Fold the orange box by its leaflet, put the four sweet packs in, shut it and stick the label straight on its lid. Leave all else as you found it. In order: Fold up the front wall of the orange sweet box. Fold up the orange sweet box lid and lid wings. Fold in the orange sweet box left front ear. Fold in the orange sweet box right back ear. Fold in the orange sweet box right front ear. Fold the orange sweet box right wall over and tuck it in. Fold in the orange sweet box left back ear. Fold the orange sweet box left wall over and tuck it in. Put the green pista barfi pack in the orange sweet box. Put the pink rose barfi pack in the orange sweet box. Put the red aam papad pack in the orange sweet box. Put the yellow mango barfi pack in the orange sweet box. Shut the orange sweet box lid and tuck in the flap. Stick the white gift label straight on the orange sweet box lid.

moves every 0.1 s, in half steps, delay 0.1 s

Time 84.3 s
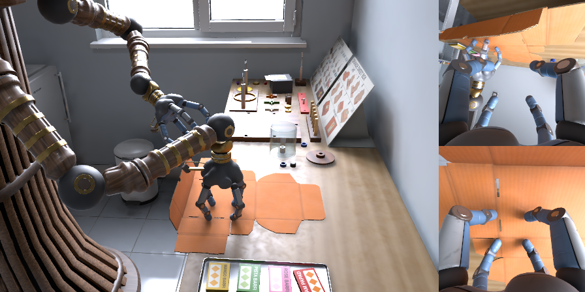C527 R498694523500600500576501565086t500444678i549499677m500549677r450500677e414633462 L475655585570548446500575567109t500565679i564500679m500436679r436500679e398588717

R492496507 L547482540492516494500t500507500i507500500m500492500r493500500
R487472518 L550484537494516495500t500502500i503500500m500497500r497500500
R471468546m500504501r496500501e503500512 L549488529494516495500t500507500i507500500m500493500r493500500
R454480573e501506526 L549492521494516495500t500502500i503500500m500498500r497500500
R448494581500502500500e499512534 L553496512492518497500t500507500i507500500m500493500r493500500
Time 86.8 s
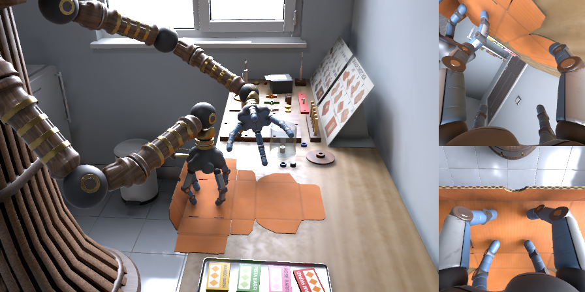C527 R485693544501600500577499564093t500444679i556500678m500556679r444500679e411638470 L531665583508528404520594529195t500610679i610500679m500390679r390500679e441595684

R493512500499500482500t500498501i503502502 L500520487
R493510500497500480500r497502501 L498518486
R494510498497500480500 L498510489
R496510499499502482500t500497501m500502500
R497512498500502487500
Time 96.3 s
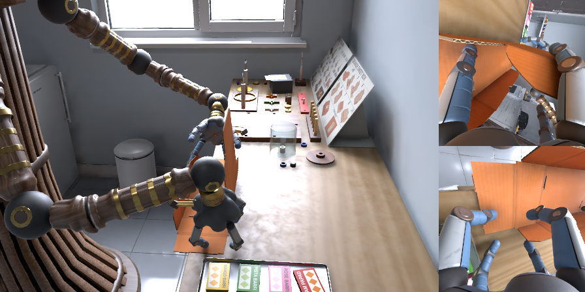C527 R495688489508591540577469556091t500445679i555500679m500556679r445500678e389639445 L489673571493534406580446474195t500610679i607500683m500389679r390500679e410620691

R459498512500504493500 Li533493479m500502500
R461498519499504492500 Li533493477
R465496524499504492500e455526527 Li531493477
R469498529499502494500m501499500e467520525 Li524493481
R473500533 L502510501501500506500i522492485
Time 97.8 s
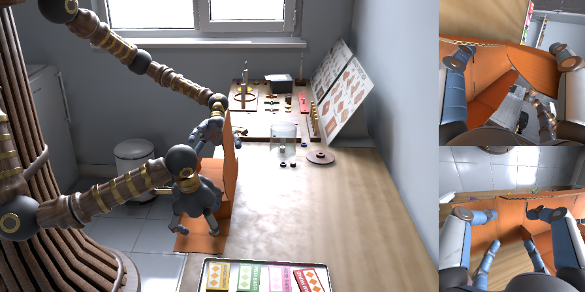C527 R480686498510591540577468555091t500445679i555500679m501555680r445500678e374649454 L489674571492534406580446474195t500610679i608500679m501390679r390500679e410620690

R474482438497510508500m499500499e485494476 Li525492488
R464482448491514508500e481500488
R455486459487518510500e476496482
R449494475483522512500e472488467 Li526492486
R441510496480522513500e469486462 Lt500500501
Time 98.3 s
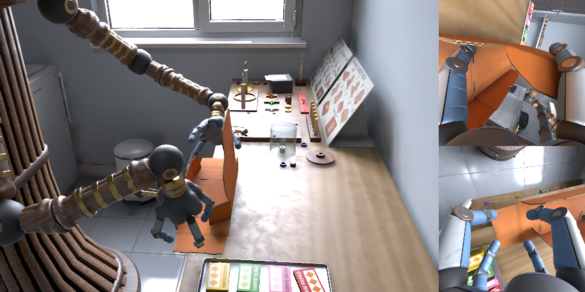C527 R471683485508594532586477546091t500445679i555500679m500555679r445500678e368649450 L489674571493534406580446474195t500610679i608500680m501390679r390500679e410620690

R448526516480520510500e479484462 Li527492486m499500501
R467536531480516507500e498490479 Lt500499501i527492486
R494532528482512507500 Lt500499500
R523518509 Li527492485m500502500
R538504499500500500500
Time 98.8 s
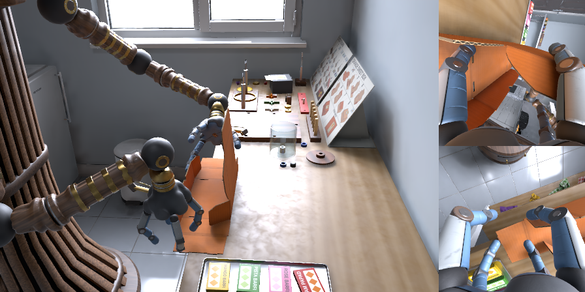C527 R465690489505599514594491534091t500445679i555500679m500555679r445500678e367646445 L489673571492534406580446474195t500609679i608500680m500390679r390500679e410620690

R542498501507500498500
R540496510512500497500 Li528492485
R540496517516498495500 Lt500501500i528492484
R537494520520494493500
R532494524522490491500 Li529492484
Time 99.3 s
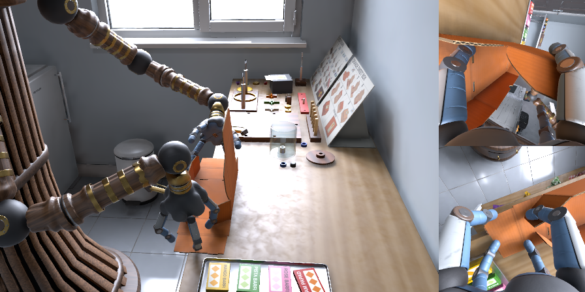C527 R475690492506597524593485535091t500445679i554499679m500555679r445500678e373645445 L489674571493534406580446474195t500610679i608500679m500391679r390500679e410620690

R527494527518484489500i501502500 Lm501500500
R519494529514476488500
R513494530510472487500
R511496536507474488500i502502500
R511498543502482491500e518492499 Lm500499500
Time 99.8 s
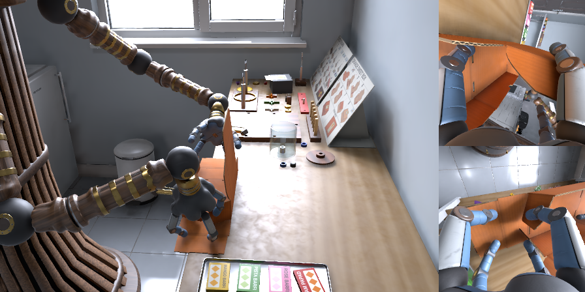C527 R482688501509592539580470552091t500445679i554500679m500555679r445500678e377644445 L489673571492534406580446474195t500611679i609500678m500391679r390500679e410620690

R508498546496492495500e520496503 Lt500500499i529492485
R505500546492498497500i503502501e522500511
R503502550487502498500i503502501m501501501e526500515
R505504551482502497500e535494513
R505506551478502499500m501502501 Lt500499500m501501500
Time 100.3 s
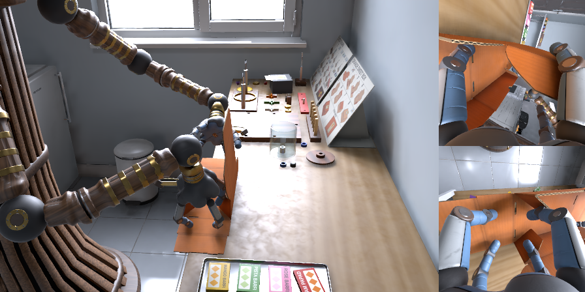C527 R484688512511594533577471557090t500445679i555502679m500554679r445500678e382643447 L489673571492534406580446474195t500611678i609500679m500389679r390500679e410620690

R501500528484502501500i502499500 Lt500499501
R496490485498500499500 Li529492484m501502501
R489476447510500500500 Lt500499501
R485458429514500501500i500499500
R478448432513500500500i500499500 Li530492483
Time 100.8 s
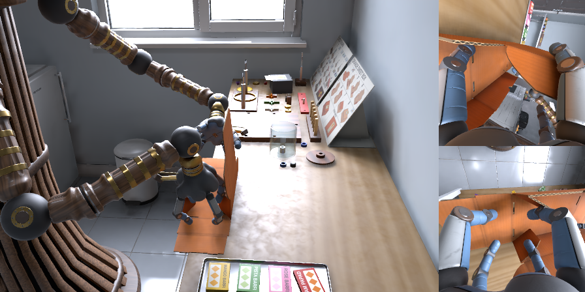C527 R483685510511595529577473557091t500445679i557501679m501555679r445500678e385642446 L489673571492534406580446474195t500610679i609500679m500390679r390500679e410620690

R467448443509504492500i499499500 Lm500501500
R460458453506506485500e420518493
R462474464504508481500m499500500e417520501 Li531492483
R465488469503508482500i499500500e419512495
R467494473505508484500e422500482
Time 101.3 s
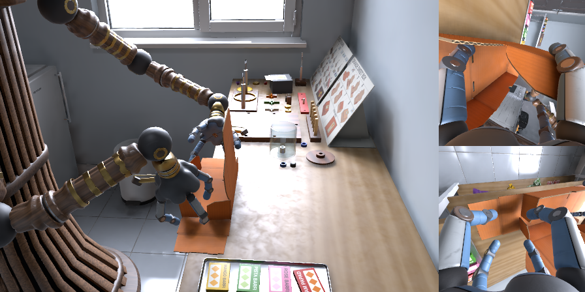C527 R474674497525590535576459551091t500445679i556500679m500555679r445500678e366645443 L489673571492534406580445474195t500610679i609500679m500391679r390500679e410620690

R467496471505508484500e418488469 Li530492483
R466498472504508481500e415480464
R466500475504508481500e413474463 Lm499500500
R470510480506508482500e417476474
R479522485506508482500e426466465
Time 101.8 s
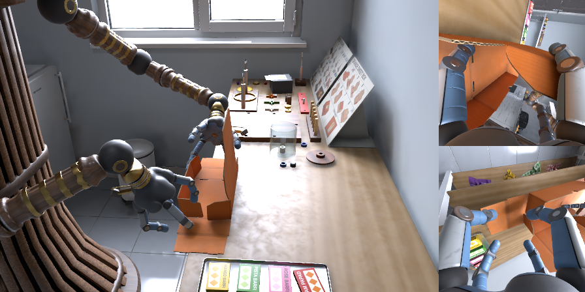C527 R466673490544583536571444543091t500445679i555500679m500555679r445500678e342642436 L489673571492534406580445474195t500610679i610500679m500391679r390500679e410620690

R481528488506508482500e439440435
R482542491505510479500e450422420
R485558494508514476500e460426430 Li531492483m501500501
R487562498508514476500e471444451 Lt500500499
R488558499507512478500e481464471
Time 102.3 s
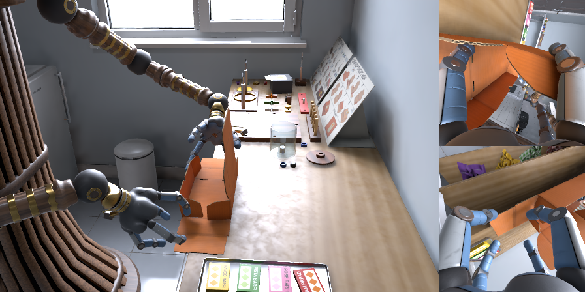C527 R462685487563570534562428532091t500445679i555500679m500555679r445500678e325627421 L489673571492534406580445474195t500610679i609500679m500389679r390500679e410620690

R492538501505506484500e492480484
R496516502e499492492 Lt500501500i531492482
Re502496497 Lm500502500
R500500500500500500500 Li531492481
hold
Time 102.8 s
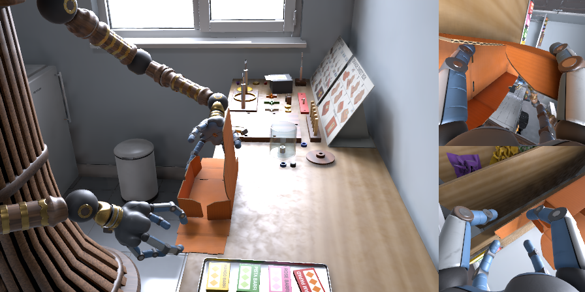C527 R461691487571562533556422528091t500445679i555500679m500555679r445500678e322622417 L489673571492534406580446474195t500611678i609500680m500390679r390500679e410620690

Lt500499501
hold
L502510501501500508500
L506508502500500513500
L509506502501500516500
L507506500501498516500
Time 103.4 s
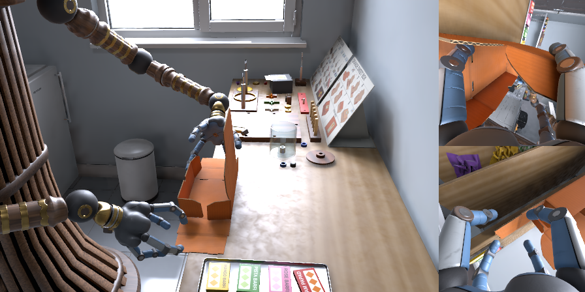C527 R461691487571562533556422527091t500445679i555500679m500555679r445500678e322622417 L490673571491534406581448473195t500610679i610500678m500391679r390500679e412619690

L504508501500498513500
L502510501i530492483m501500500
hold
hold
R514498501e525494486 Li529492484
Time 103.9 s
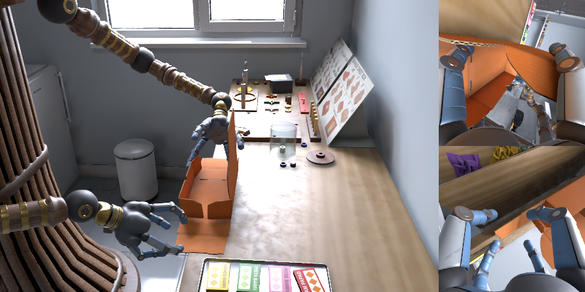C527 R461691487571562533556422528091t500445679i555500679m500555679r445500678e322622417 L491672571490534406583451473195t500610679i611500678m500390679r390500679e414618689

R528500499e548488476
R534500498e555486473 Lm500500501
R533500499e551488478
R533498499e544494488 Lm499501501
R530496500e534500495 Li529492485
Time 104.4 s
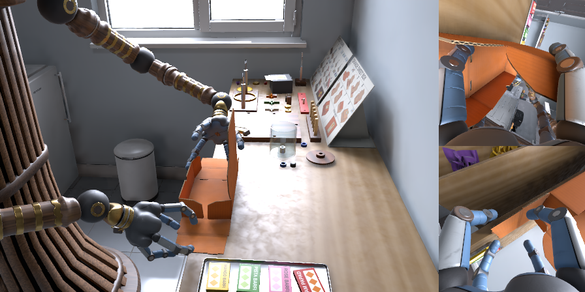C527 R470691487571562533556422528091t500445679i555500679m500555679r445500678e335618411 L491672571490534406583452473195t500610679i611500678m500389679r390500679e414618690

R518484499e519498494 Li528492485m499503501
R506470499e507490490 Lm500503500
R501462498e503486490
R503460500e504486491
R508452506e513488490 Lt500500499i529492483
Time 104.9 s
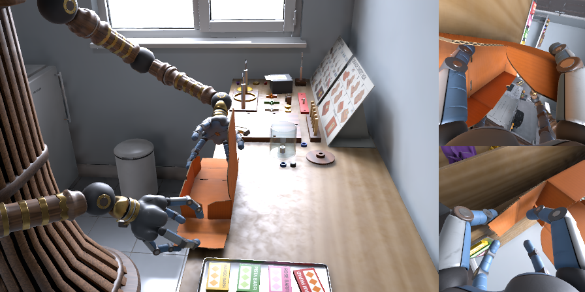C527 R473683486571562533556422528091t500444679i555500679m500555679r445500678e337616409 L491672571490534407583452474195t500610679i610500680m499391679r390500679e414618690

R515440514e522486487 Lm501500500
R515430524502500501500
R511428533505498504500m500500499
R509432542506496505500t500502499 Lm501500500
R512438551507494508500
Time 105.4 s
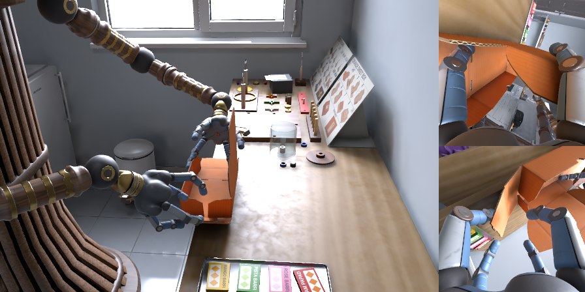C527 R476665493569563536558423526092t500444679i555500679m500555679r445500678e346611405 L491672571490534406583452474195t500610678i610500679m500391679r390500679e413618690

R514448562504492511500 Lt500500501
R514458568499490512500t500502500e586498504 Li528491483m500500501
R515468574495490514500e596504514
R514476578494490515500e609500521
R514484575492490514500
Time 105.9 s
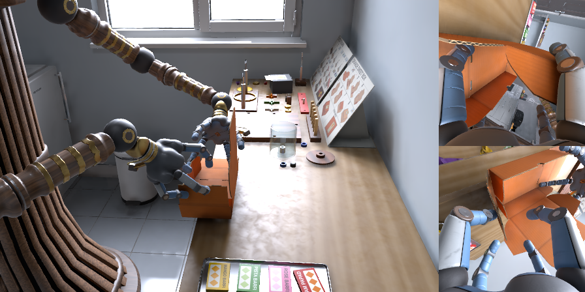C527 R480655512556572540565431533091t500445679i555500679m500555679r445500678e371609406 L491672571490534406583452473195t500610679i610500678m500389679r390500679e414618690

R512488561492492514500 Lt500499500
R504484511495492514500 Li528491485
R498478459499492514500 Lt500499500m501502500
R494480421502490517500
R492488407502488521500 Li528491486
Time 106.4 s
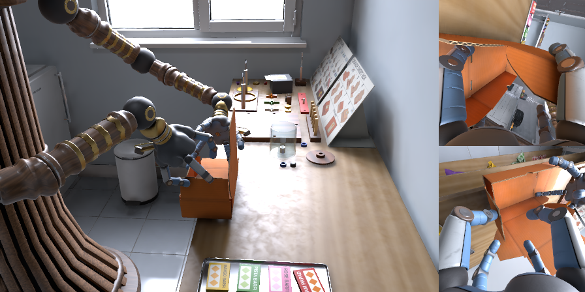C527 R480651511542581542571443541090t500446679i555500679m500555679r445500678e383597403 L491672571490534406583452473195t500609679i611500678m500391679r390500679e414618690

R493504402502486524500 Li527491486
R492522407501486526500t500499500
R491534408499486524500t500499500 Li526491485
R491540411499486524500
R494550418503490520500e497496498
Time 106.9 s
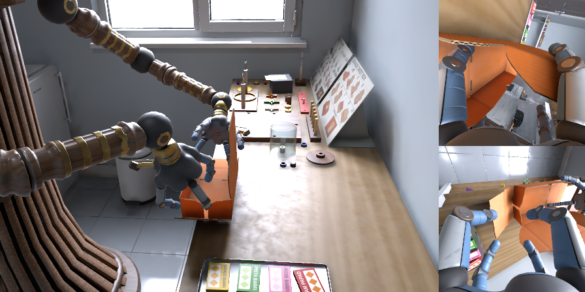C527 R477657485516587546576459550091t500445679i555500679m500555679r445500678e379585396 L491672571490534407583452473195t500609679i610500679m500391679r390500679e413618690

R495560426506492515500 Lm500500501
R495570436507494510500 Li527491486
R497576450507496508500 Lt500501500
R498572476505498504500e501536516
R500562497504500501500
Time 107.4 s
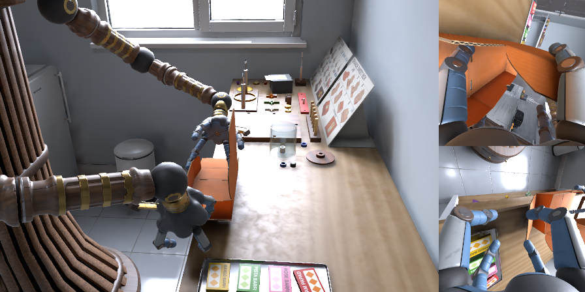C527 R476676470506584554577462551091t500445679i555500679m500555679r445500678e376594399 L491672571490534407583452473195t500610679i610500680m500389679r390500679e413618690

R499536504 Li527491484m500502500
hold
hold
Lt500499500
hold
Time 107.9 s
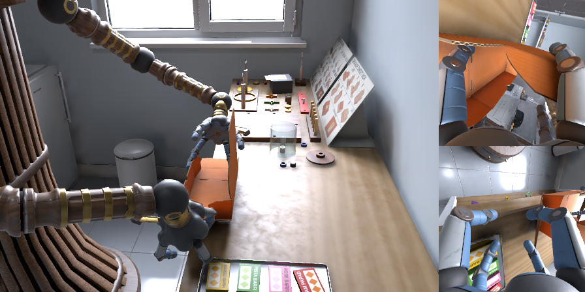C527 R476681471506584554577462551091t500445679i555500679m500555679r445500678e376596400 L491672571490534407583452473195t500610679i610500679m500391679r390500679e413618690

R500500500
R503500500500498500500
R506500502 Lm501500500
R505498524508500499500 Li526490485
R504498548516500499500
R504488558517500498500e508526516
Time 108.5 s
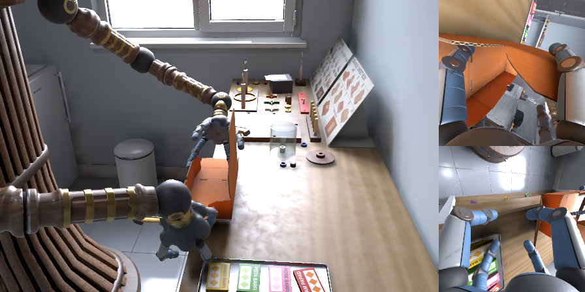C527 R477681474506581558577459550091t500445679i555500679m500555678r445500678e377600402 L491672571490534407583452473195t500610679i610500678m500391679r390500679e413618690

R505478561515500496500
R506474559514500498500
R506472562514500498500 Li526491487
R506476562514500498500
R505480564516500499500e512522517 Lt500499501
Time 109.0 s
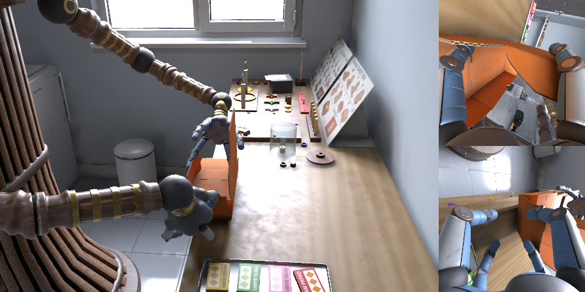C527 R479675491507572569576451544091t500445679i555500679m499555678r445500678e378606406 L491672571490534407583452473195t500610679i610500678m500391679r390500679e413618690

R504488565516500499500e515526521 Li525490486m501500500
R505496564516500499500e510534527
R505502564517500498500i500500499e507540530
R504506558517500498500t500499500i501501499r499500500e505538531
R503506542 Lt500501500
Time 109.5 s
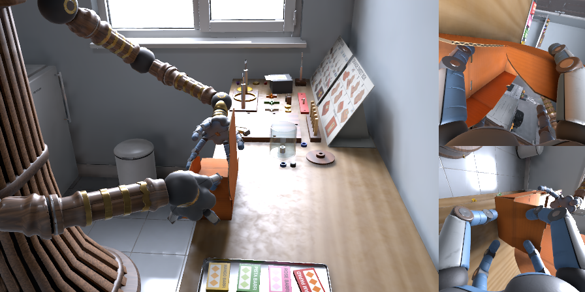C527 R480673507507562578575445537091t500445679i554499679m499555678r445500678e381612411 L491672571490534407583452473195t500609680i610500679m500390679r390500679e413618690

R503506530t500499500i502500500m502502501 Lm501500501
R501506526501500498500i502500501m502504501 Lt500501499
R501506526500500500500i502500501
R502506521486500502500m502504501
R502508517473500503500m501504501
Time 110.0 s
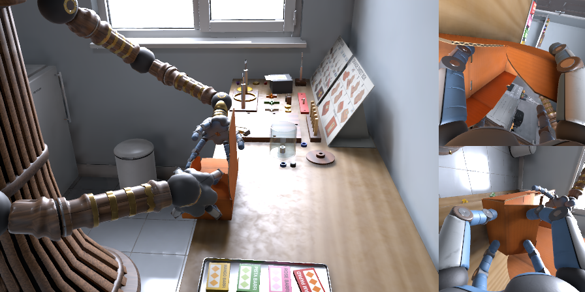C527 R481674516508559580575443534092t500444679i556500679m500556678r444500678e384615415 L491672571490534407583452473195t500610679i610500679m500389679r390500679e414618690

R502508514469500502500m501503501e558442483 Lm500502500
R500506513468500503500
R500506513468500503500
R502510511469500502500t500501500i499501500m499498500
R503510510470500503500t500503499i495500499m499494499r504500499
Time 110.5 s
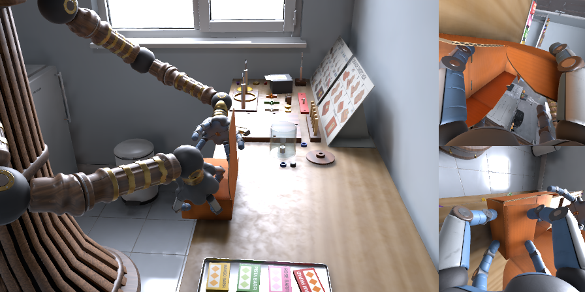C527 R482677519506578562576456548095t500444679i557500679m501558679r444500678e397603412 L491672571490534407583452473195t500610679i610500679m500391679r390500679e414618690

R503512510469500505500t500507498i489500497m499489497r510500498
R503514510470500503500t500513497i480500495m499480495r519500496e568460526
R502516507472500501500t500513497i481500495m499480494r518500495e564462528
R502516504470500503500i488500497m499487496r514501496
R501516506472500504500t500494503i508500504m499508504r494501503
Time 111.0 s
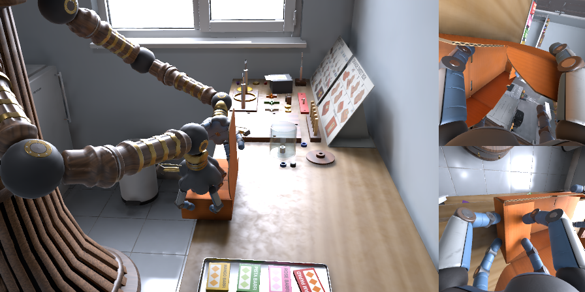C527 R483682520503593535577475558062t500457676i539500674m500539674r458498675e417590419 L491672571490534407583452473195t500610679i610500679m500391679r390500679e413618690

R501516506473500503500t500496502i505500503m500505503r497502502
R499514504476500502500t500498501i502500502m499502502r499501501 Lt500499501
R499512502479500502500
R498512499479500502500
R498512499476498502500t500501500 Lm501500500
